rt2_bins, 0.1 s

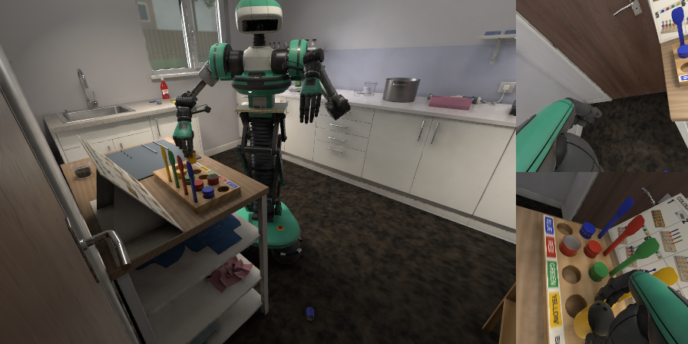R 467 -218 960, -1 -1 -100, 96 29 -2, 38, tips 15 20 124, 24 72 126, 6 72 125, -10 42 56, -22 42 51. L 420 267 1128, 0 0 -100, -100 0 0, 96, tips 15 12 123, 21 -106 124, 4 -106 125, -13 -107 122, -28 -104 102. Base. Camera 1315 304 1347, -86 -22 -46, -23 97 -3

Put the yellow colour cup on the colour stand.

0 133 133 125 128 128 127 193 128 128 128 128 128 128 128 128 128 128 128 128 128 128 128 128 128 128 128 128 128 0 128 128 128 128 128 128 128 128 128 128 128 128 128 128 128 128 128 128
